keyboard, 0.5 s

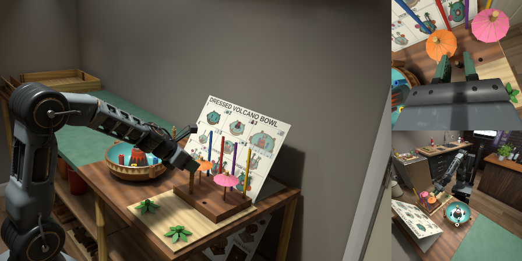R 16 516 988, 69 63 37, 47 0 -88, 28. Base. Camera 668, 2 37 93, 100 -6 0

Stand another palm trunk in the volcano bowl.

> d5 f11 w3
